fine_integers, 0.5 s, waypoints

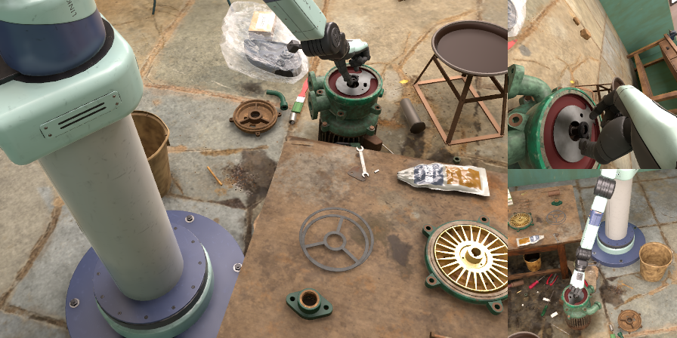R 714 78 330, 25 -22 -94, 86 49 11, 21, tips 15 22 124, 15 72 125, 6 44 74, -10 40 66, -22 39 60. Camera -54 -648 1187, 32 55 -77, 82 -57 -6
71368,7797,32968,14355,24140,-940,2078,1451,2193,12418,1505,7164,12534,625,4380,7412,-1002,4031,6577,-2153,3871,5975

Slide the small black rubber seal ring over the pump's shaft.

71367,7836,34326,17580,24094,-243,2025,1409,2164,12417,1496,7122,12528,617,4357,7399,-1004,4031,6582,-2130,3874,5986
